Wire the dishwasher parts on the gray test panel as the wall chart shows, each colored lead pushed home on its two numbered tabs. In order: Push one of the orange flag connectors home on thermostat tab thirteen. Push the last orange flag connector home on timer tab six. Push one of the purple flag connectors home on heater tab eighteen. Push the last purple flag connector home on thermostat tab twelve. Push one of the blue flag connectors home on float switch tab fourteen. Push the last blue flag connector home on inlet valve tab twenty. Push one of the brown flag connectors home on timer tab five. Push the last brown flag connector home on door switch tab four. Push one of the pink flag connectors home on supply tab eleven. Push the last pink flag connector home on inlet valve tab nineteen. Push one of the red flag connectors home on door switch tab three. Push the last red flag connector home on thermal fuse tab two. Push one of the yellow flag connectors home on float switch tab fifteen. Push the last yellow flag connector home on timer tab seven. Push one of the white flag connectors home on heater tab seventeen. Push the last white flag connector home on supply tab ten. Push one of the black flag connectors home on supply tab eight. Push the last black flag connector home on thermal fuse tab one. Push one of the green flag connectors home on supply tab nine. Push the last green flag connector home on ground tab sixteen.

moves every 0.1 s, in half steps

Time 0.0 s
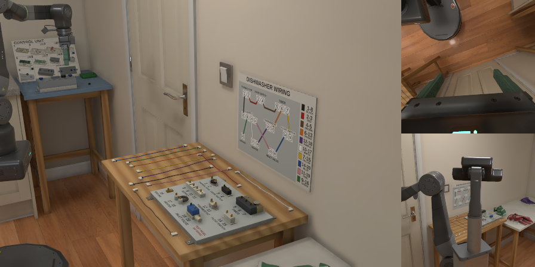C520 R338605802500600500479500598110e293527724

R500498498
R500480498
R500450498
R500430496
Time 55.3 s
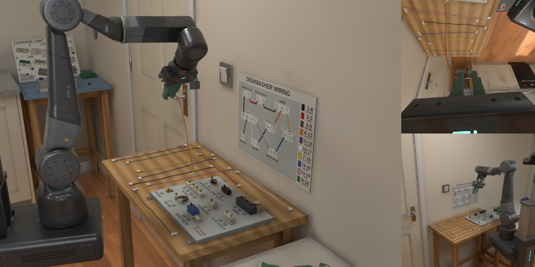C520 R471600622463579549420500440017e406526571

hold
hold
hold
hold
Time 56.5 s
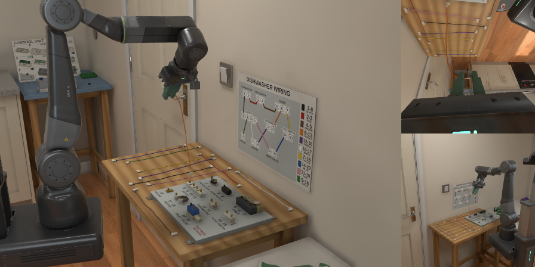C520 R471600622463579549420500440017e406526571

hold
hold
hold
hold
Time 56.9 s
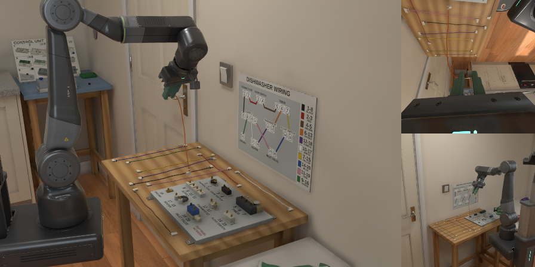C520 R471600622463579549420500440017e406526571

hold
hold
hold
R498524498
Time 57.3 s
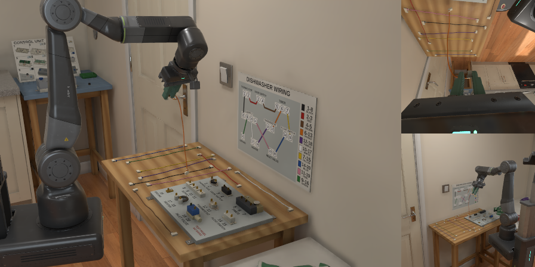C520 R471600622463579549420500440017e406526571

R502550496
R525564484
R551568469500502500500
R578568455502504502500
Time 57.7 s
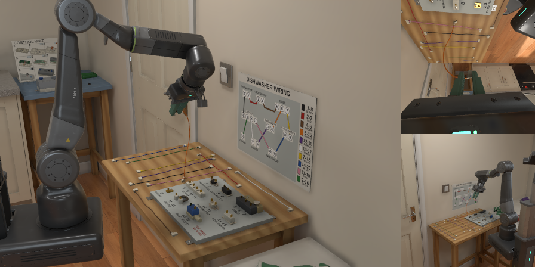C520 R479614618463578550420500440017e415527573

R594564446504504502500
R599564439504504502500
R599564439504506504500
R597568439507508505500
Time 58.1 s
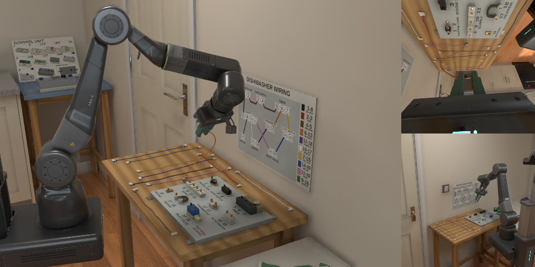C520 R501628605462575554418499443017e439535573

R593572440508510505500
R580578433510510505500
R557582423512512505500
R516582412510512505500
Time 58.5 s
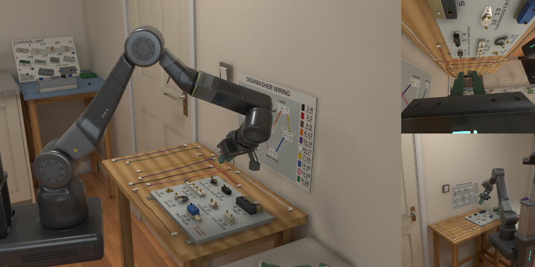C520 R516644592463569562414500449017e461549566

R480578409508508505500
R465574427506506503500
R469570447
R479558472500500502500
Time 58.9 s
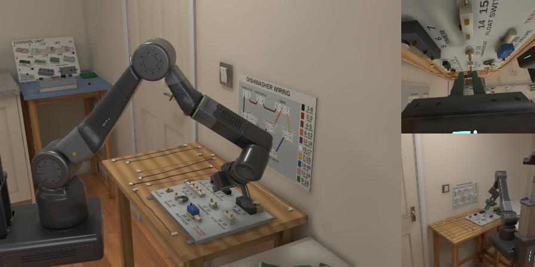C520 R510662574464564568412500453017e469556556

R491542493
R498522502
R498506502
hold
hold
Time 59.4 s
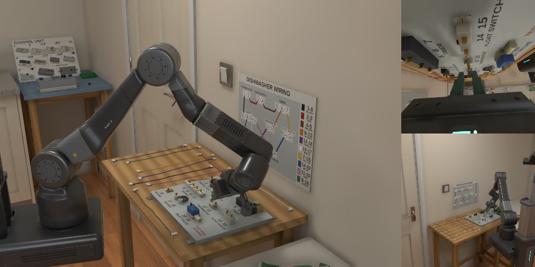C520 R510666574463564567412499453017e472559555

hold
hold
hold
R498498502
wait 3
R498504502500500498500
R498512502
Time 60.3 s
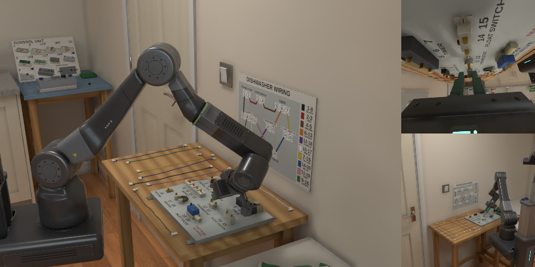C520 R510667574464564567412499453017e472559555

R498514502502500498500
R500512500
R498512500
R498510500
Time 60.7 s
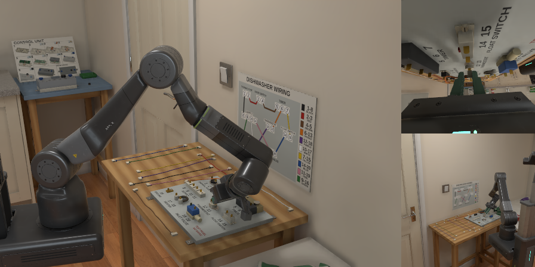C520 R510670574464564568412501453017e473561555

R498508500
hold
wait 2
R498502502
R498500502498500500510
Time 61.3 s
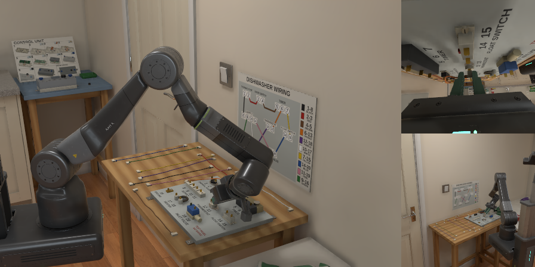C520 R510670574464563568412501453017e474561555

R498498502498500500509
hold
hold
hold
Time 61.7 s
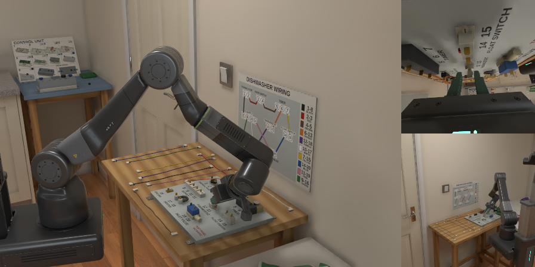C520 R510670574464564568412500453026e473561555

hold
R498498500496502496500
R496494500481500488500
R496488502462500479500
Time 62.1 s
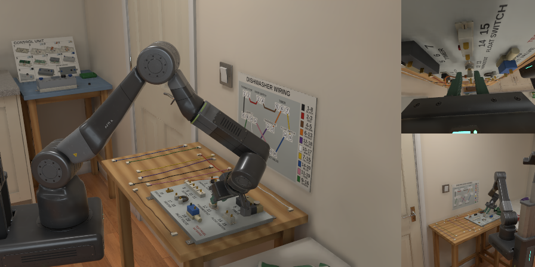C520 R510670574467569564412501453026e471558557

R496484504450500474500
R498486504445500471500
R505494508439500469500
R511498511437500467500
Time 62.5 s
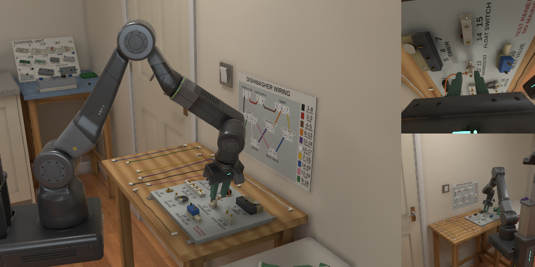C520 R510668575484594530412500453026e456545569

R511500511445500471500
R509500507460500477500
R506506503477500488500
R500510502
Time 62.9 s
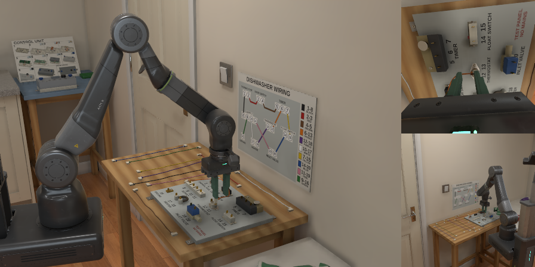C520 R513668577500600500412500453026e450542578

R498512498
R498512498
R498518500
R498520500
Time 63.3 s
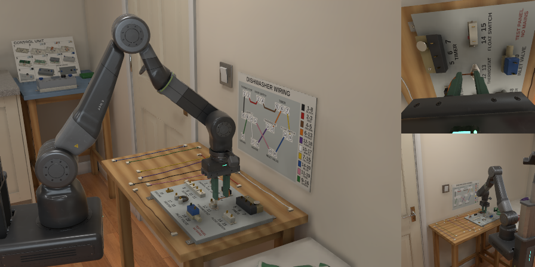C520 R513669577500600500412500453026e451542579

R498518500
hold
hold
R498492500
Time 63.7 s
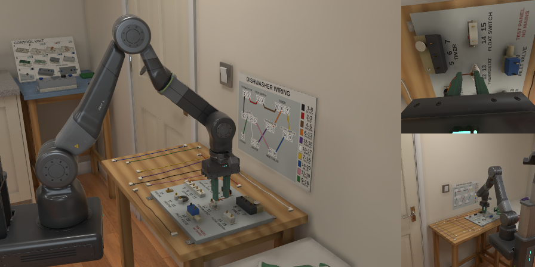C520 R513670577500600499412499453025e451543579

R496474504500502498500
R490466519493508495500
R481472536487516493500
R476484550481520492500
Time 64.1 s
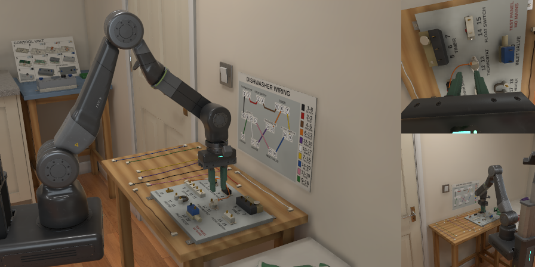C520 R510664583503600493408500461026e445540581

R473492559479524492500
R471496563477526492500
R472498565475528492500
R468500573471530495500
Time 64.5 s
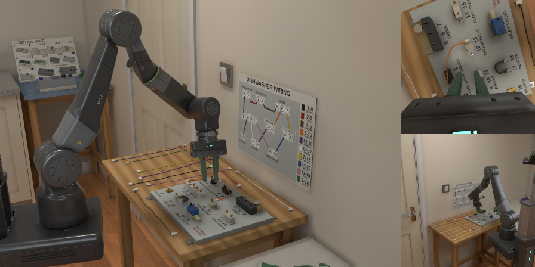C520 R505664597505596473402500480026e441540592

R463500584467534495500
R458502596462540497500
R455508604458544500500
R453516609456546504500
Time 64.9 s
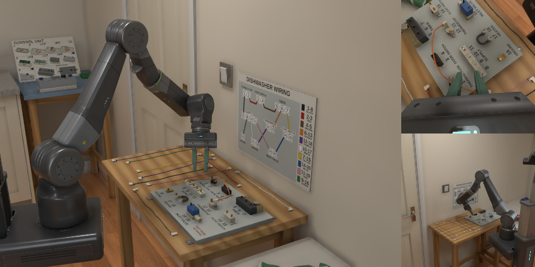C520 R496665618495584446400500510026e442549612

R455524602459544508500
R461534580467538509500
R467540553475528508500
R478538520486516505500
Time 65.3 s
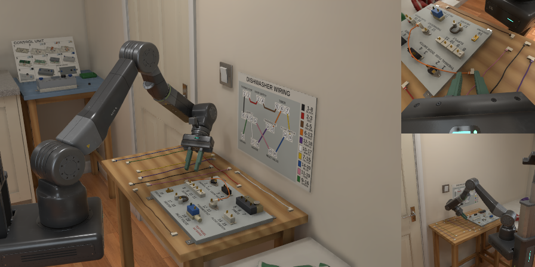C520 R488671634477569432405501532026e448568632

R490532495
R495518488
hold
hold
hold
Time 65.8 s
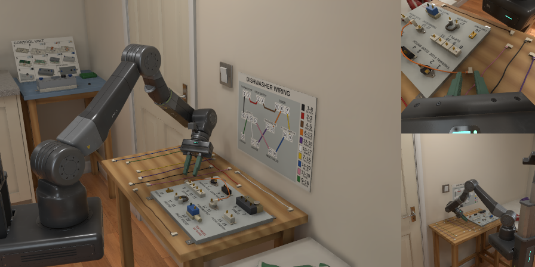C520 R487676633475568431406500535026e449571634

hold
hold
R500498496
R499498494
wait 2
R500498498
hold
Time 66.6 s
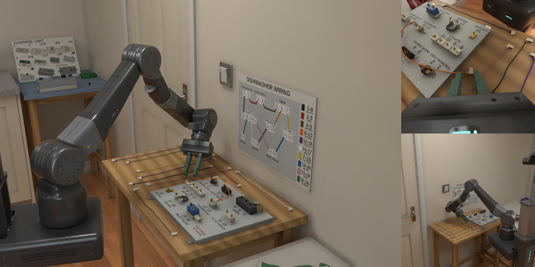C520 R487676633475568431406500535026e449571634

R495502494497498492500
R487508489492496475500
R485510487492496473500
R491508487495498484500
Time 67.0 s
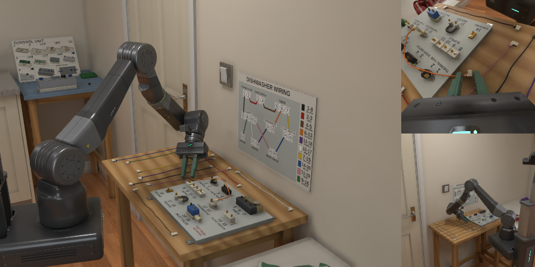C520 R485677631486567427407515532026e446569635

R497508488
R497506490500500500500
R497502494502500500474
hold
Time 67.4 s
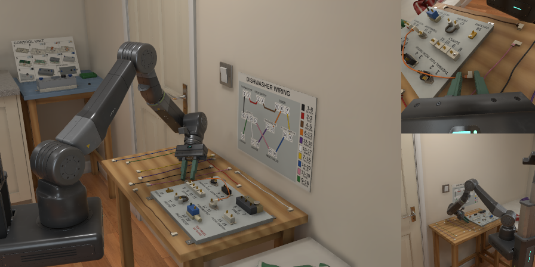C520 R485679629487568427407516532026e446569635

R500498498500500500500
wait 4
R498500498
hold
hold
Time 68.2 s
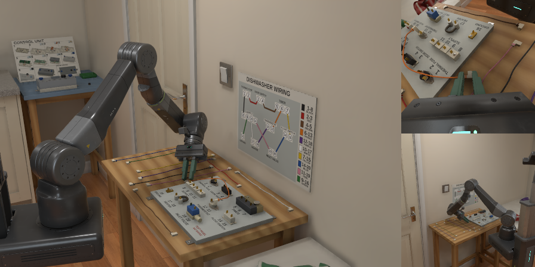C520 R485679630486567427407516532017e446569635

R502476496
R509450493504500500500
R525428486516496495500
R538416477527490488500
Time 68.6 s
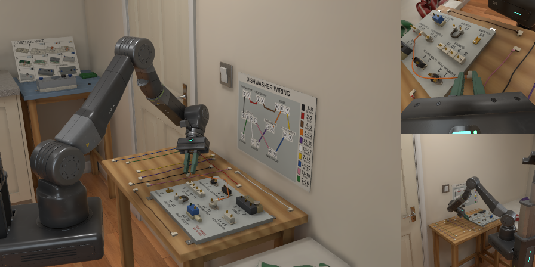C520 R488670628488571431407516532017e444562629

R553404469541486482500
R565398464549482482500
R569396458551480483500
R566398450547480486500
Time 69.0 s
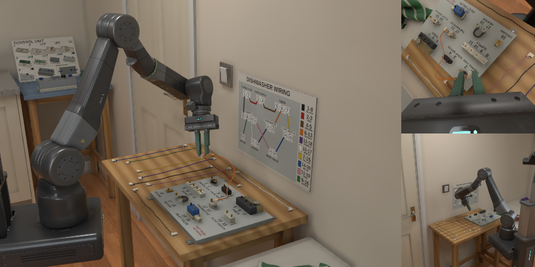C520 R501648621505591458405517526017e435542605

R563402440539480490500
R560406430532480495500
R558412425524480498500
R555416417518480498500
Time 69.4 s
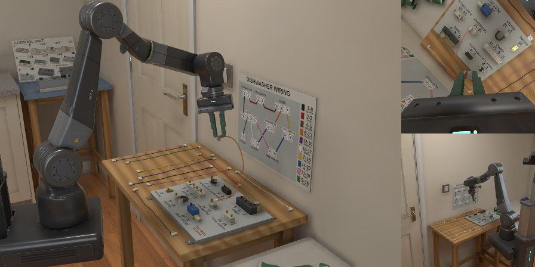C520 R514630609513597482403516517017e428533586

R556424411516480501500
R560436408516476503500
R564468410521472506500
R569506416527468508500
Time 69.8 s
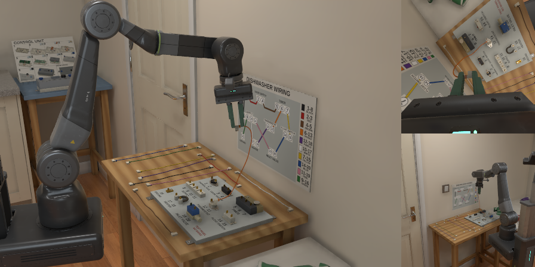C520 R528615587512599501401512500017e432533577

R568550428531466509500
R561582440533466509500
R548606454535464513500
R531614463542464516500
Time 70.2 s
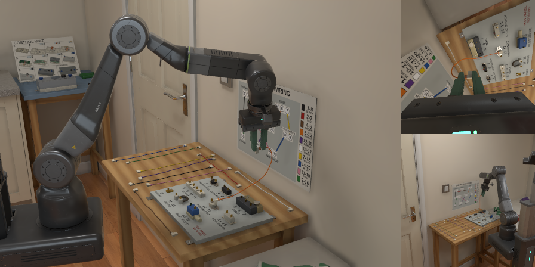C520 R541628575503597524402508480017e454544569

R496612480548466522500
R464602497550468526500
R451586508544474522500
R455574512532482517500
